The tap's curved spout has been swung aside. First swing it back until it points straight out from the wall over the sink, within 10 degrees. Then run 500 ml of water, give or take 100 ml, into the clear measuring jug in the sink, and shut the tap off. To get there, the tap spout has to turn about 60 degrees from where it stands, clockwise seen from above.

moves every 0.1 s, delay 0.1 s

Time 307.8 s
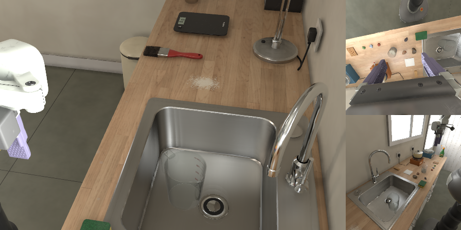C542 R445597328500600500518500598094e402483374

hold
R506500503500499499500
R515501507500496498497
R530502515500492496500
R546504522500488494495
R558505529500485492500
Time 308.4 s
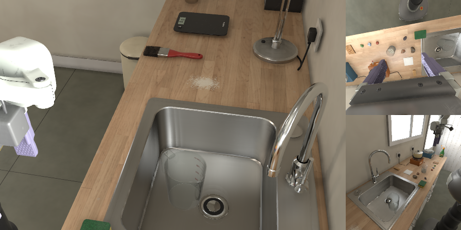C542 R449598330502600500515500599094e403483374

R565505532500483490500
R568505533500483489500
R568505535500482489496
R569505535500482489500
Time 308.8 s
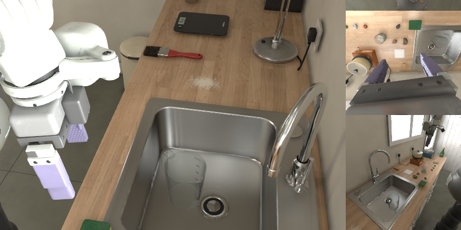C542 R468599339510599501498499600089e409485374

R570505535500482490500
R570505535500482490500
R569505535500482489496
R569505535500482489500
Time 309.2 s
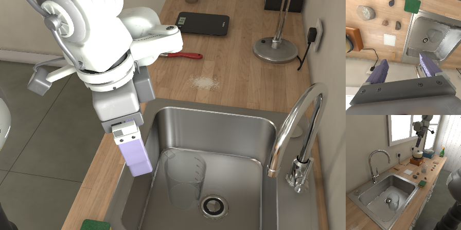C542 R490601350520598504478501598085e418490373

R569504535500482489500
R569504535500482489500
R570504535500482489496
R569505536501482489500
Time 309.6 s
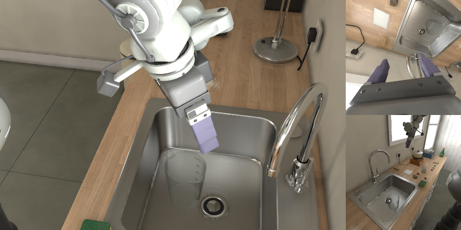C542 R509603359528596508461504592081e428497371

R568505535501482489500
R564508533500483490500
R561511531500485491495
R553517527500488492500
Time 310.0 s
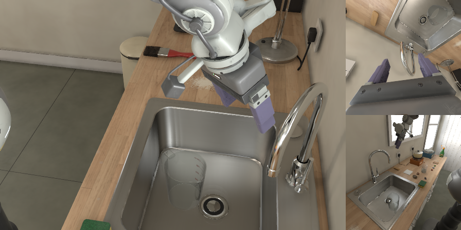C542 R534605372537591516443509581077e439508370

R545523523500491494500
R536529518500494495500
R528533514500497497496
R522534511
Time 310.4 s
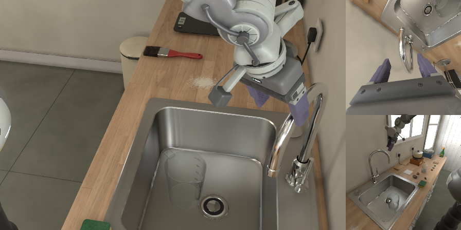C542 R549611380541589521434513574072e449521371

R517532508
R512525506
hold
hold
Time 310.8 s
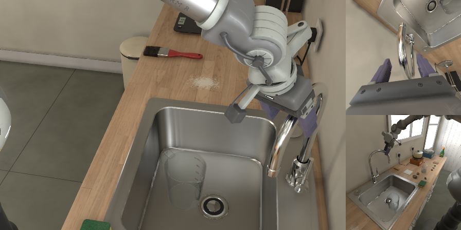C542 R555621383541589521434514573068e455532373

R500501500500500499460
R499500500500500500460
R499500500500500500460
hold
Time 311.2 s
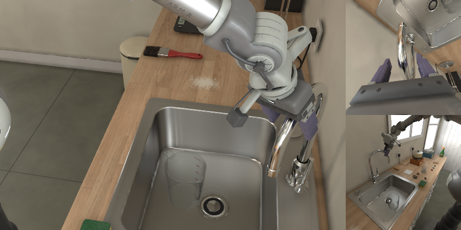C542 R556623384542588521434514574068e456533373

R500499500500500500472
hold
hold
hold
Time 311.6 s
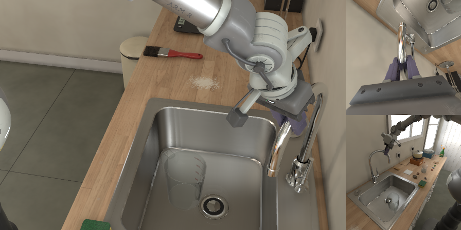C542 R556623384542588521434514574023e456533373

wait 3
R500498500
hold
hold
R496498503500503500500
R492498507500507500500
R486498513500513500500
R482498518500518500500
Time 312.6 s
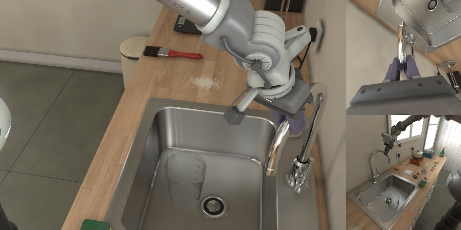C542 R556623384542588520436514575023e456532374

R480498522500522500500
R479499525500523500500
R480499527500524500500
R482499528500524500500
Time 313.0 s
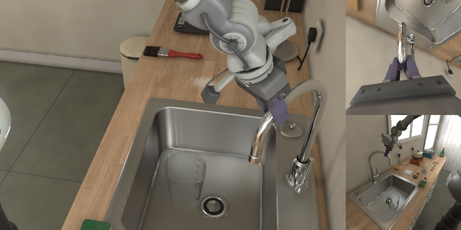C542 R549623391546588509456514589023e454523384

R483499529500525500500
R485499530500525500500
R487499531500525500500
R489499531500525500500
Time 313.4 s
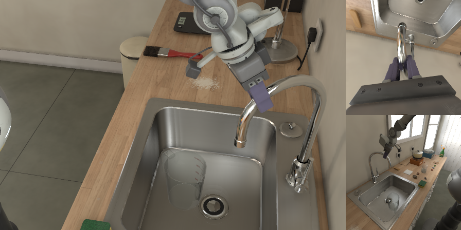C542 R544623400547588497482513597023e452517403

R492499532499525500500
R494499533499525500500
R496499533499524500500
R498499531500523499500
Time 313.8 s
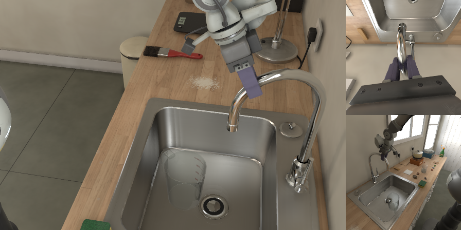C542 R542623409544589485505514599023e449519425

R500499526500519499500
R500499521500515499500
R500499513
hold
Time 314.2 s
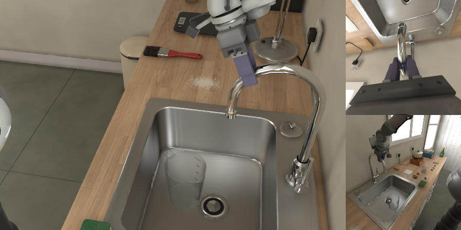C542 R542623418540588475528514595023e447526439

hold
hold
R499499500500500500500
hold
R499499501500500500522
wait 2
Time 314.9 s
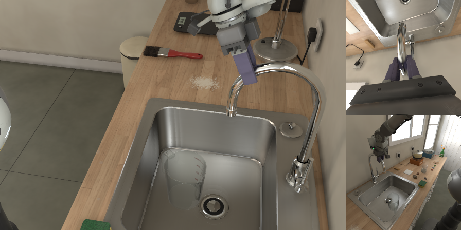C542 R542623419539588474531514594023e447528441

hold
hold
hold
R497495501
R493486504
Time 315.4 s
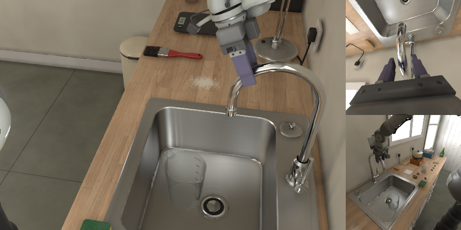C542 R542623419539588474531514594045e447528441

R485477510500502500505
R474473519501504500500
R467487527501508501500
R465513532502511501500
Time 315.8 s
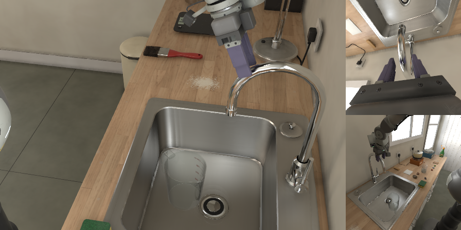C542 R538617422539588474533514594045e443523444

R467540532502514501500
R471558529502514501500e493536536
R474566526502513501500
R476569523502512501500
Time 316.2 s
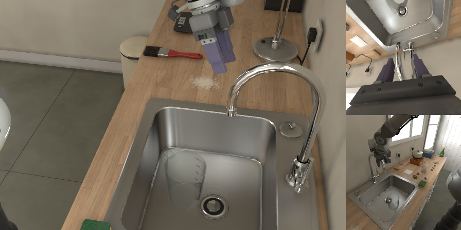C542 R528625432534589471545512589050e437526454

R478570521502511500500
R480571519502510500500
R482571518502509500500
R482570517502509500500
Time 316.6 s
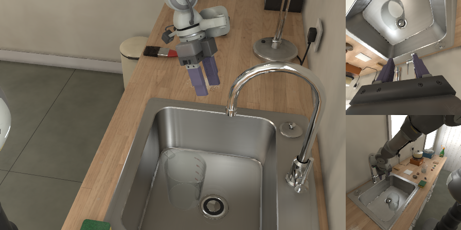C542 R521648439530590468556510582050e437542462

R484564515502508501500
R487552512502506500500
R491536509501504500500
hold
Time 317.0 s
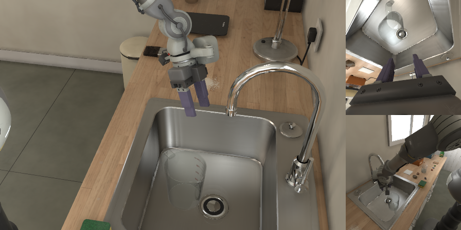C542 R516669444526591467563509577050e438558466

R497508502
hold
R500500500
hold
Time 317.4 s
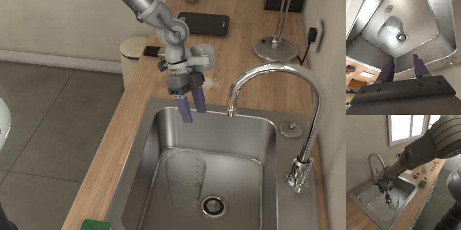C542 R514674445526591467564509576050e437562466

hold
R500504500e500505500
R500511500e499513501
R499521500e499522501
R500529500e500529500
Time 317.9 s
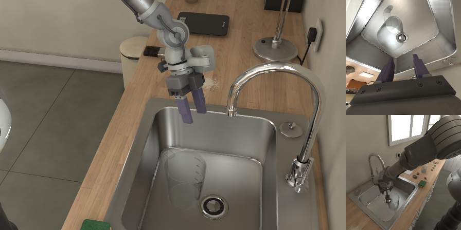C542 R515675445526591467564509576050e438564466

R499535500e501535499
R500535500e501535499
R500534500e500534500
R500532500e500532499
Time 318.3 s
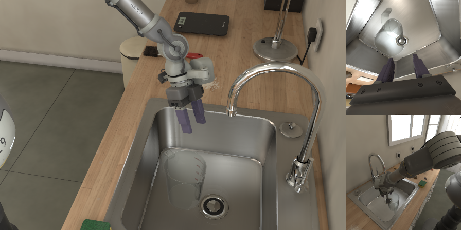C542 R514684445526591467564509576050e438574466

R500530499e500531500
R500528500e499528500
R500522500e498523501
R499513500e500516501
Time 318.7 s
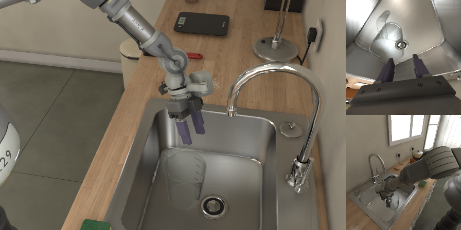C542 R515694445526591467564509576050e438584466

hold
hold
hold
hold
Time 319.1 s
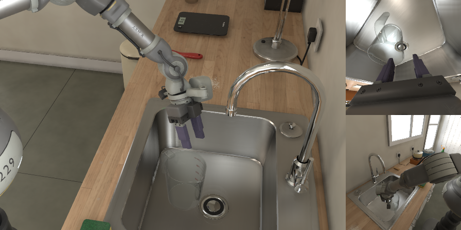C542 R514698445526591467564509576050e437587467

R502507498500500500496
R504514495501501500493
R506523492
R507528490
R508529489
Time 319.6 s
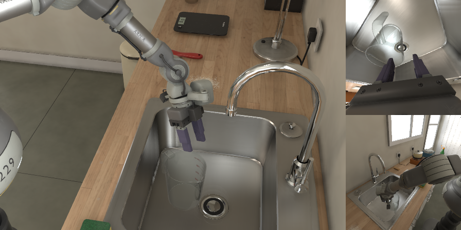C542 R515701445526591468565509576050e439590465

R507528490500500500493
R507524491
R506520493
R504514495
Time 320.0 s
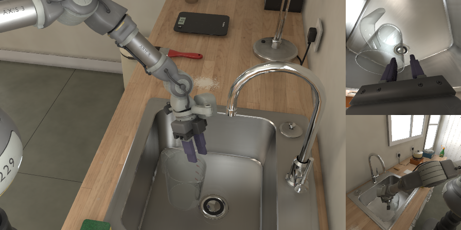C542 R518710441525591468565509575036e442599462

hold
hold
R500500500500500499493
hold
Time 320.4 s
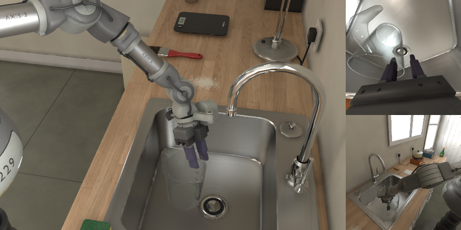C542 R519714440525591467565509575036e443602460

hold
hold
hold
hold
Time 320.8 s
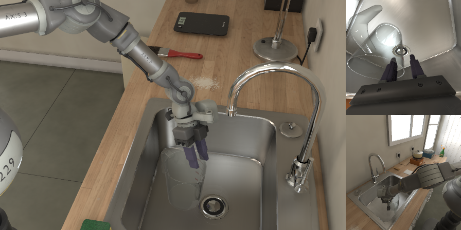C542 R519714440526591467565508575036e443602460

R499500500500500500493
hold
R499500500500500500493
hold
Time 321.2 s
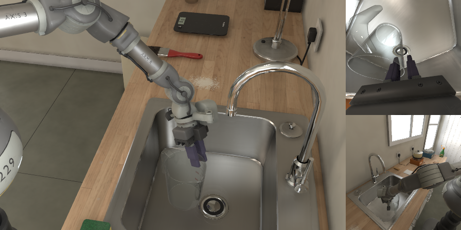C542 R519715440526591467565508575022e443602460

R500499500500500500494
hold
R500499500500500500497
hold
